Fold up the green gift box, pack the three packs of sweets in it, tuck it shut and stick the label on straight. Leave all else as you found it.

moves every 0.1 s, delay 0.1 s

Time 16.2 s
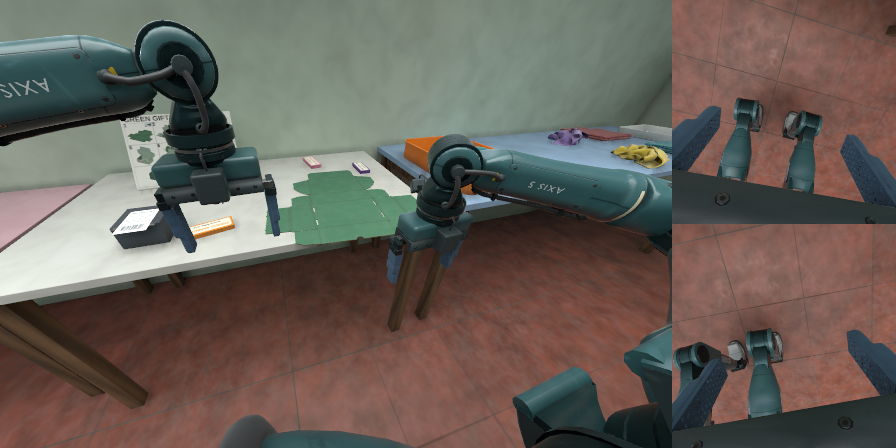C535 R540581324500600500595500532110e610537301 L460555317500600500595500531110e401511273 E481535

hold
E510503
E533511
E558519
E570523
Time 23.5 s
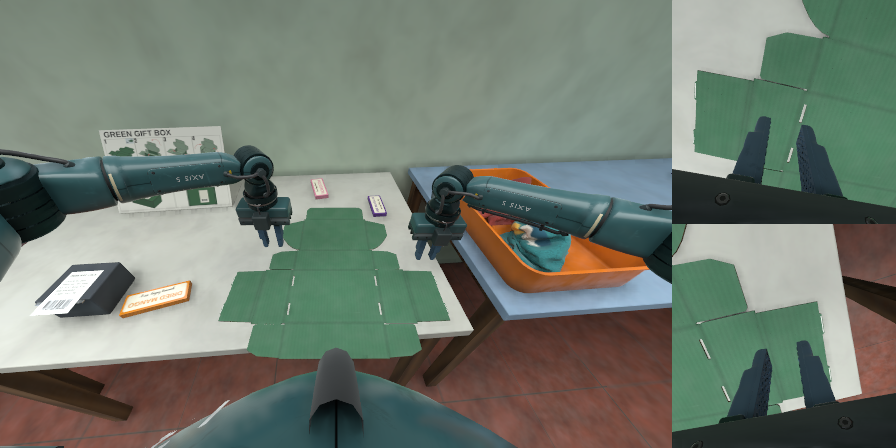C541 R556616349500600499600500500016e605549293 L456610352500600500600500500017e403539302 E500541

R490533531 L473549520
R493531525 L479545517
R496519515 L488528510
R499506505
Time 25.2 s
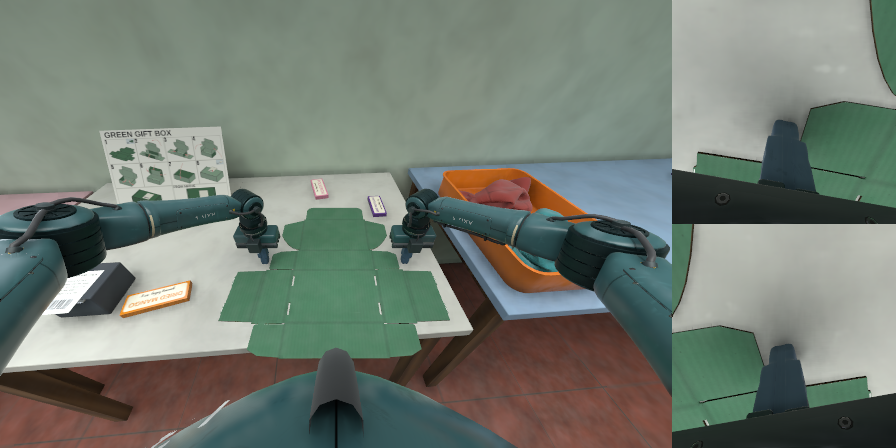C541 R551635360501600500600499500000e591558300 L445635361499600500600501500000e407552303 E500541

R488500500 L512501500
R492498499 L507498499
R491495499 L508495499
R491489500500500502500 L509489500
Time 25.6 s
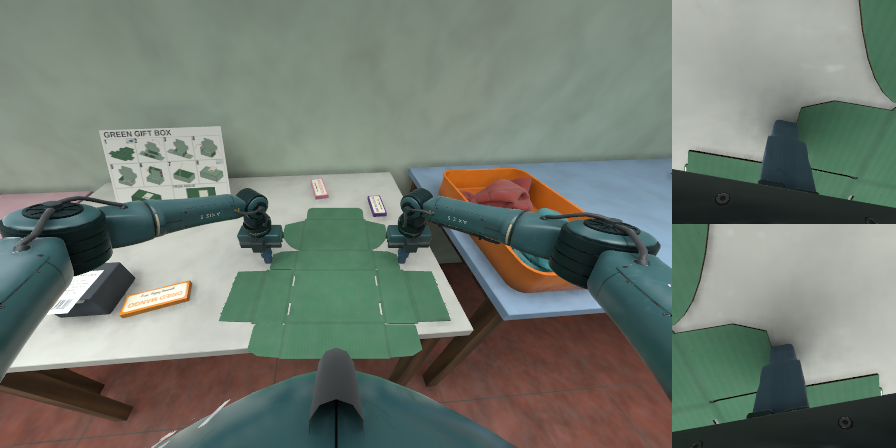C541 R549634359502600500600498499000e590558301 L447635360498600500600502500000e408552303 E500541

R490484500e501489502 L510484500
R488482500 L512482500
R486482500 L513483499e501489502
R484484499 L515484499
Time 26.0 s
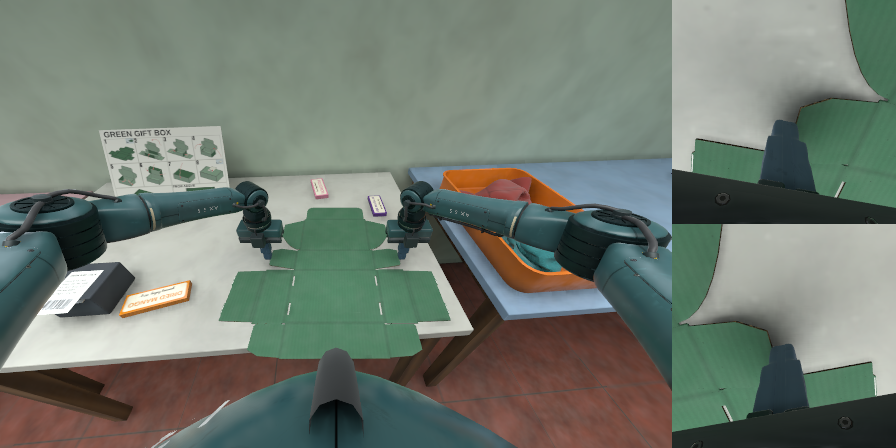C541 R548628360502600500600498499000e590554302 L448629361498600500600502500000e408548304 E500541

R486487499 L513487499
R502497500 L498497500
R518509500 L482509500
R521524500 L480524500
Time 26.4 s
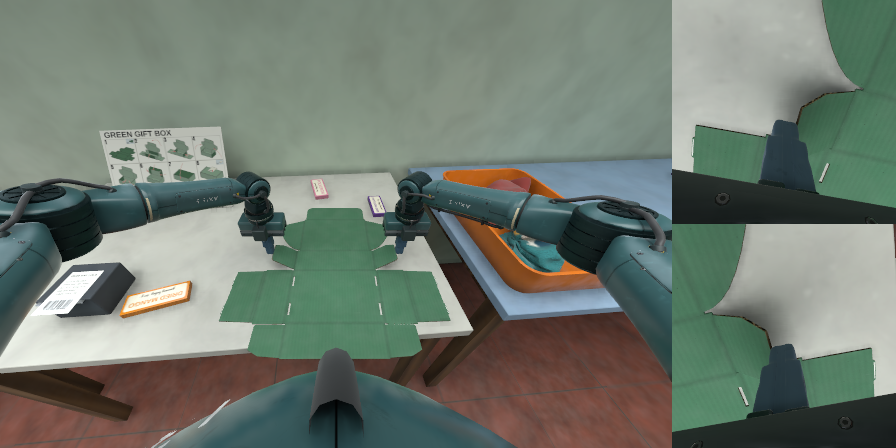C541 R547625360501600500600499499000e592553301 L449625361499600500600501500000e406547303 E500541

R510533499 L491533500
R496524500 L504524500
R486506501500500501500 L514506500500500499500
R486491500500500506500 L515490500500500494500
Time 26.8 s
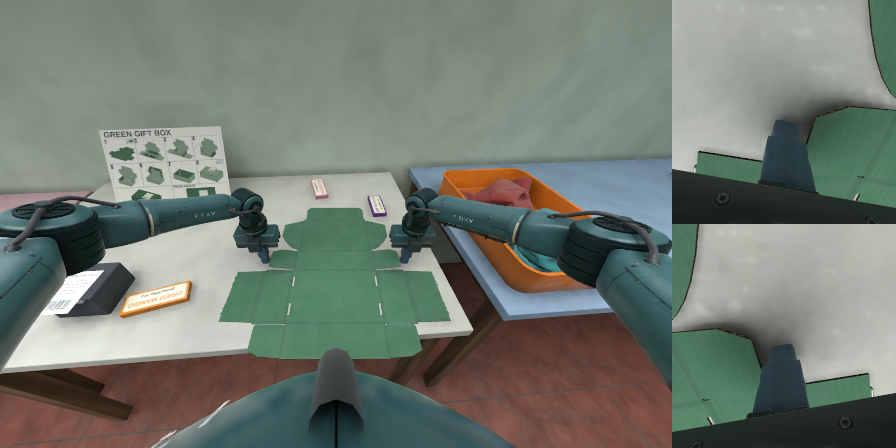C541 R550635359500600500600500500000e590557301 L446635360500600500600500500000e408552303 E500541

R489483500500500512500 L511483500500500488500
R486481500501500516500 L514481500500501484500
R483483500500500518500 L517482500500500482500
R479485500500499517500 L521484500500500483500
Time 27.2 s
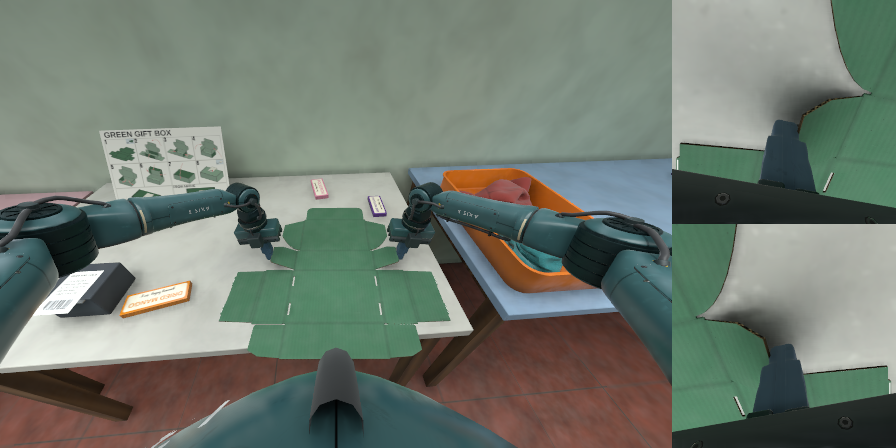C541 R545628360482598500598518499000e595557298 L451629361518598500598482500000e402552300 E500541

R475487500500500514500 L525487500500500486500
R471492499500500509500 L529493500500500491500
R469497499500500503500 L531497500501500497500
R468502500500500498500 L532502500500500502500
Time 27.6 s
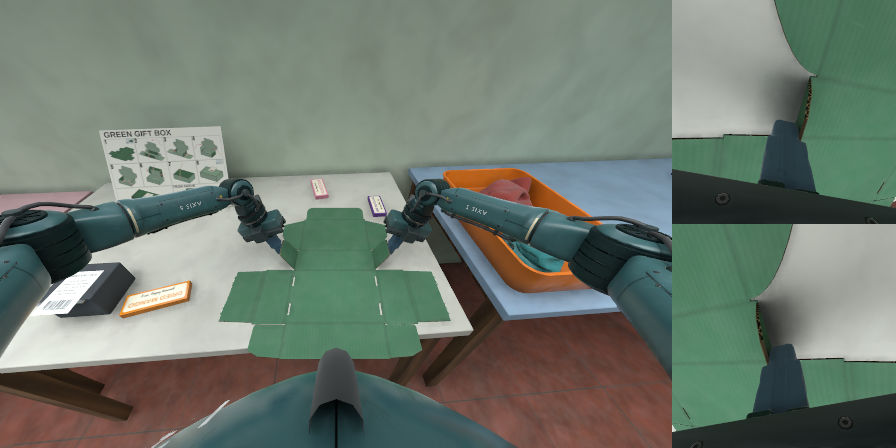C541 R534623359466594500594534500000e593559299 L462624361534594500594466500000e404553301 E500541

R469507501500500495500 L531507500500500505500
R470514500500500494500 L530514500500500506500
R472518500500500495500 L528518500500500505500
R479519500 L521519500
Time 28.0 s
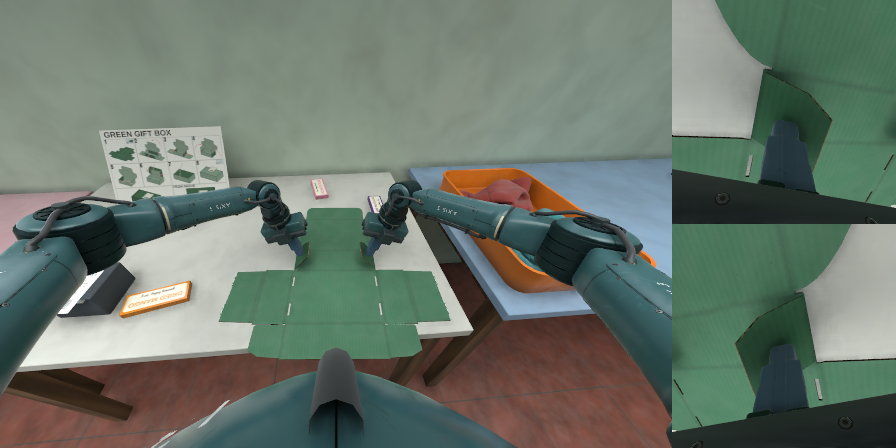C541 R520627360473596500596527500000e581560304 L476628360527596500596473500000e416555306 E500541

R487518500 L513517500
R494511500501500500500 L506511500
hold
L502503500
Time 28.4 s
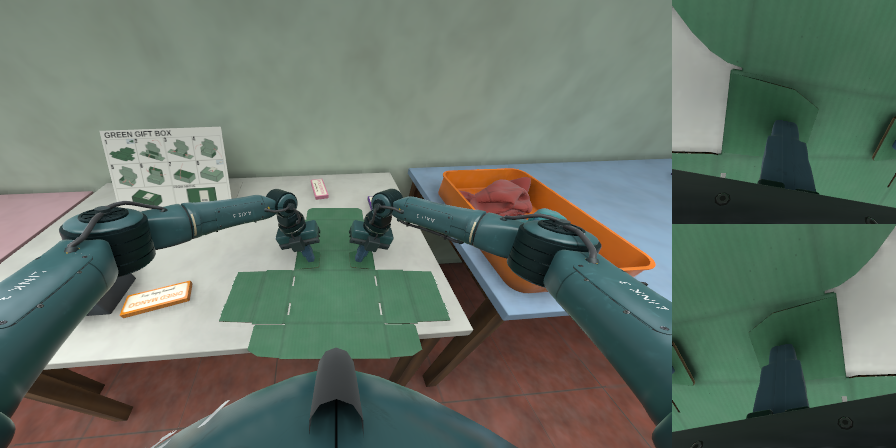C541 R516633360474597501597526499000e578562305 L480633361526597500597474500000e419557307 E500541

Le501499501
hold
hold
R504492500499500499500 L496492499500500502500
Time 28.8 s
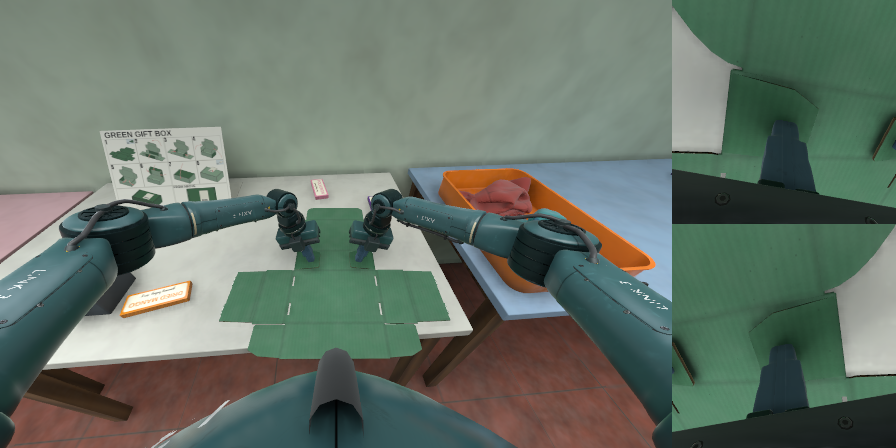C541 R516632360475597501597525499000e578562305 L480633361526597500597474500000e419556307 E500541

R512480500500499496500 L489480499500500504500
R524473500500500493500 L476473500500500507500
R533475499500500490500 L468475499500500510500
R542482496500500489500 L458482496500500511500
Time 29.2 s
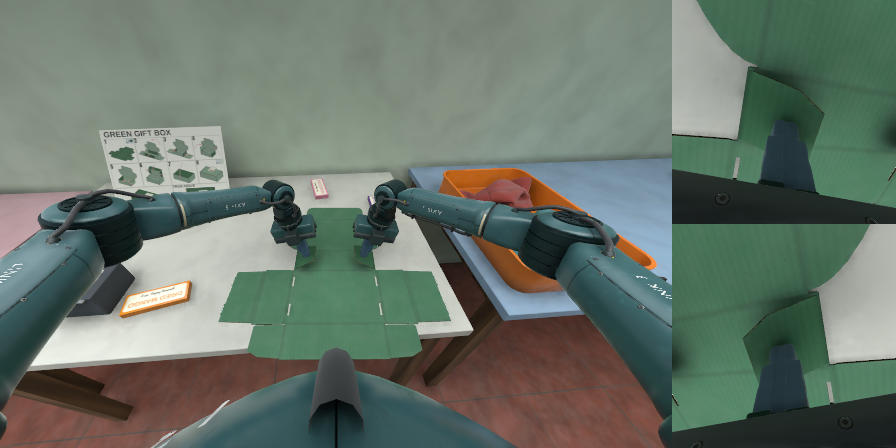C541 R523624360482598500598518500000e583555304 L473625360518598500598482500000e414549306 E500541

R546489490500500489500 L454490490500500511500
R538496475500500492500 L462497474500500508500
R525502459 L476502459e465490481
R517504452499500498500 L484504452499500502500
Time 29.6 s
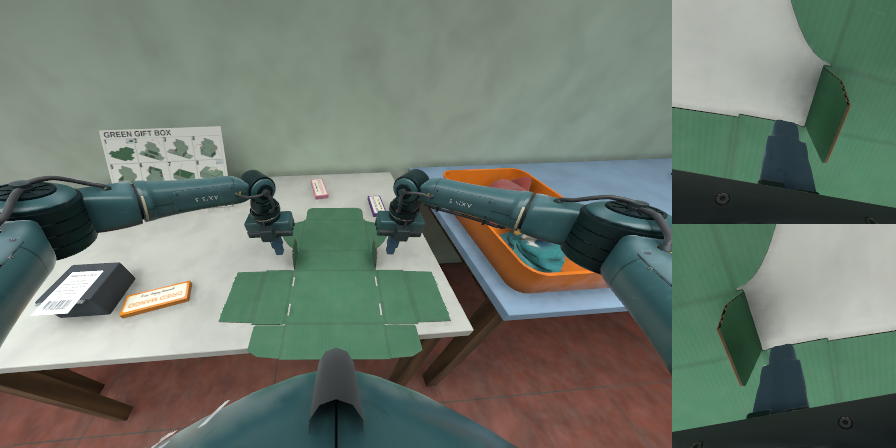C541 R540620351496600501600504500000e598551298 L456621352504600501600496500000e401543300 E500541

R514505450499500498500 L486505449
R513506449 L487505449499500502500
R512506449500500499500 L487505450
R513506449500500498500e524496477 L487506450500500501500
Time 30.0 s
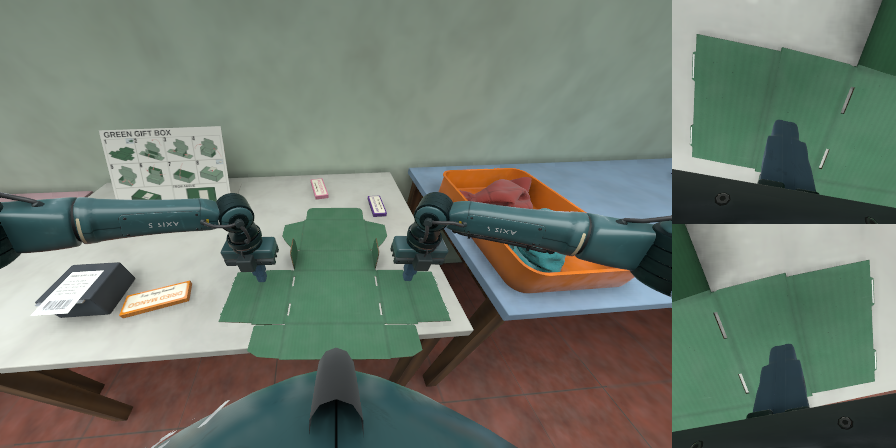C541 R547622329498600501600502500000e611551287 L450623330502600500600498500000e388542291 E500541

R512507452499500498500 L488508451500500501500
R510518459 L491518457499500501500
R507529467 L494528467499500501500e495511492
R504528481 L497528482e500509499
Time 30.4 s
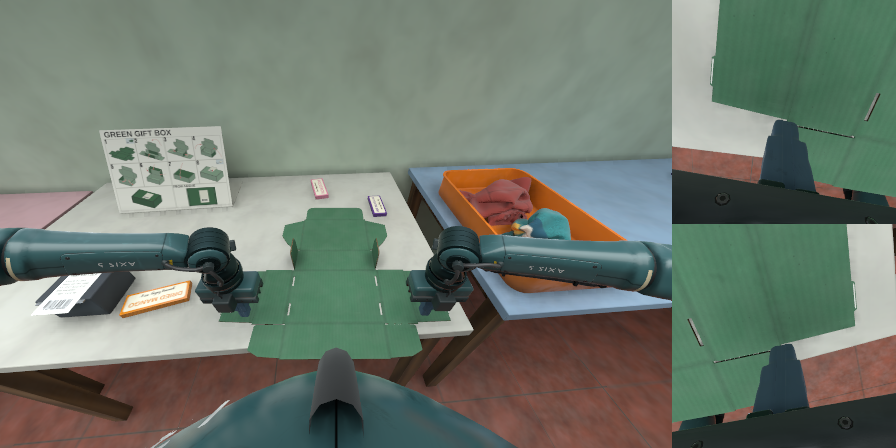C541 R551628310500600500600500500000e617553279 L445629310501600500600499500000e381545283 E500541

R501520495 L499520495
R500511500 L499511500
hold
hold
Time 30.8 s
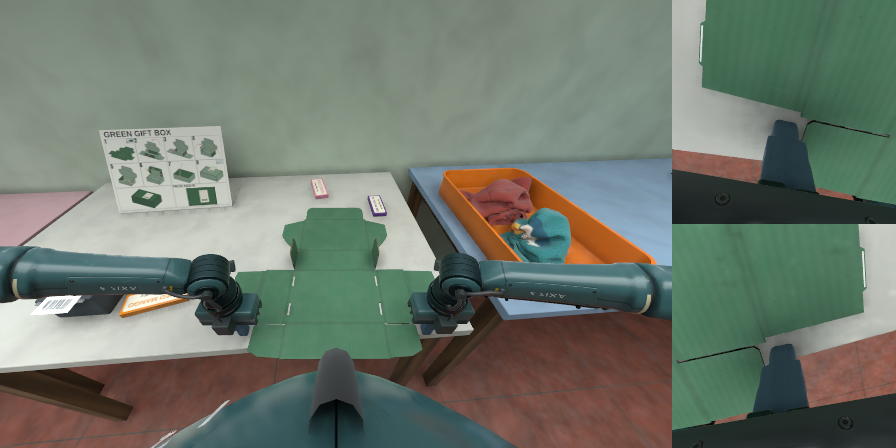C541 R552635307500600500600500500000e617555279 L445635308500600500600500500000e382547284 E500541

R496502500 L504502500
R492501499 L508501500
R488501499 L512501500
R489500500500500500500 L512501500
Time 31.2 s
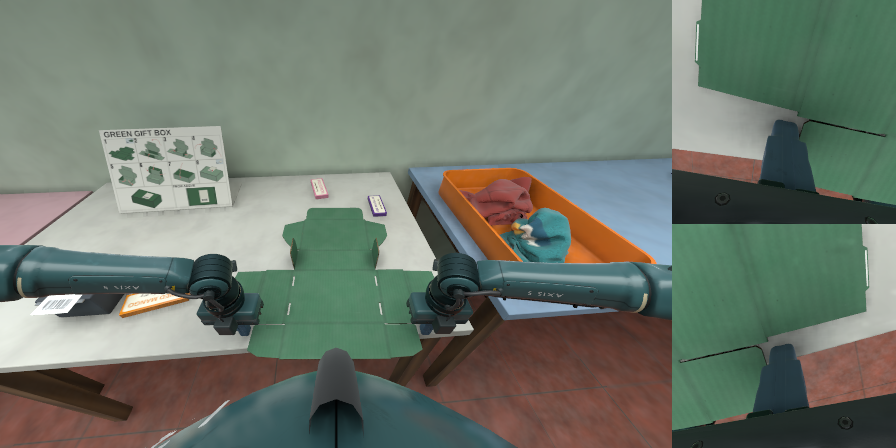C541 R550634307500600500600500500000e616555280 L447635307500600500600500500000e383547285 E500541

R492498500 L508498501
R492495501 L508495501
R491489501 L509489501
R490484500 L509484500
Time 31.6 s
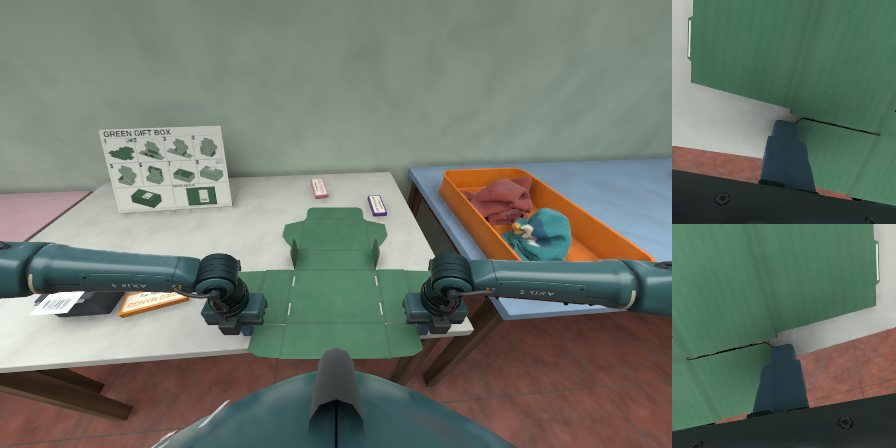C541 R549633307503600500600497499000e615555282 L447634307498600500600502500000e384546286 E500541

R488482500 L511482500
R487482500 L512482500
R485483500 L515483500
R487487500 L513487500
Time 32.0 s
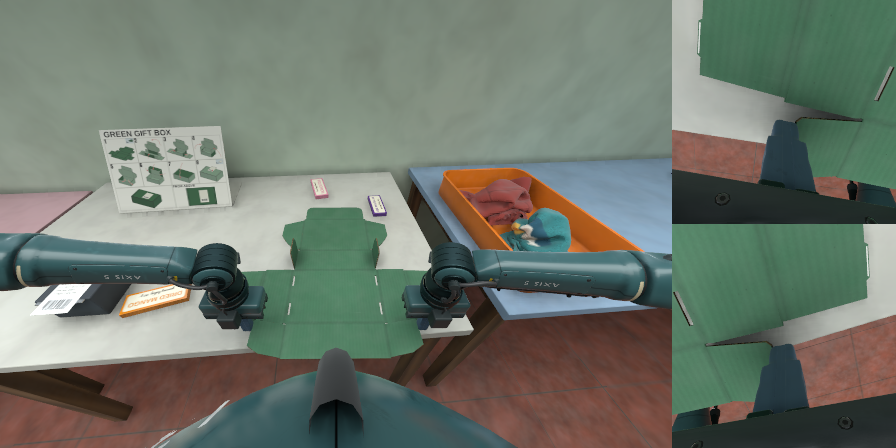C541 R547626307503600500600497499000e614552283 L450626308498600500600502500000e384543287 E500541

R503497500 L497497500
R519509500 L481509500
R520524500 L480524501
R509533500 L491533501
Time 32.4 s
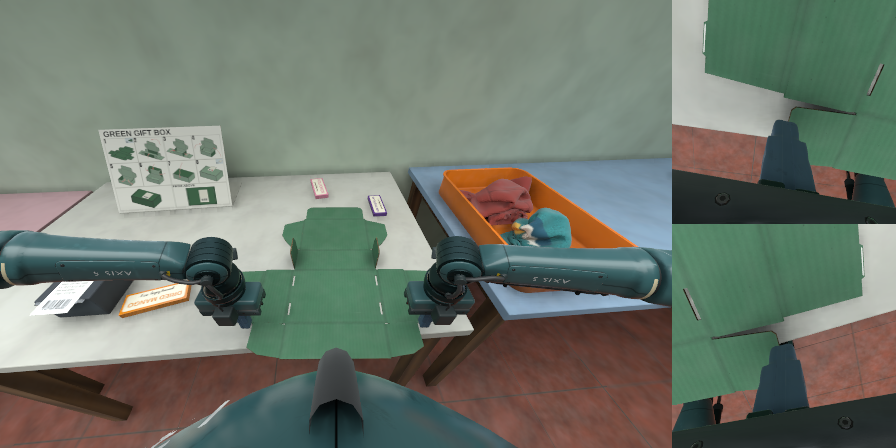C541 R551626307500600500600500500000e618553279 L446627307500600500600500500000e381545283 E500541

R496524501 L505524500
R486506501500500501500 L514506500500500499500e510503511
R486491500501500506500 L513490500500500494500e501495501
R490483499500500512500 L510483500500500489500
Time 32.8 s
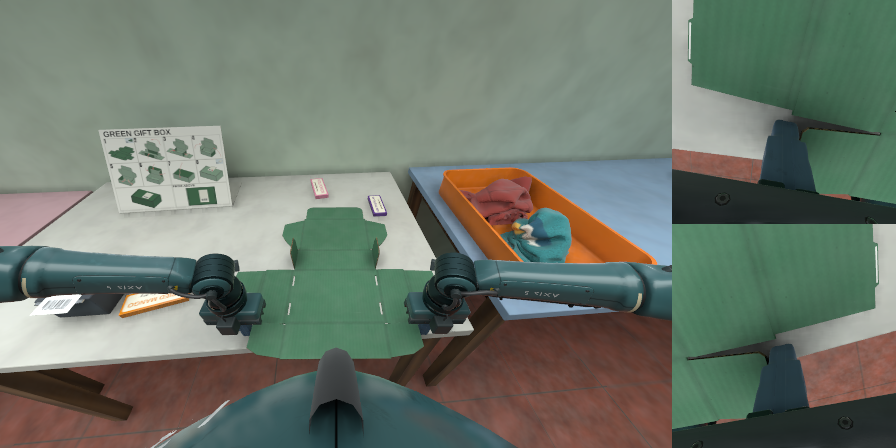C541 R549634307499600500600501500000e616555280 L448634307501600500600499500000e383547284 E500541

R487480499500500516500 L513481500501500484500
R484482500500500518500 L517482500500500482500
R479485500500500517500 L521484500500500483500
R475488500500500514500 L525487500500500485500
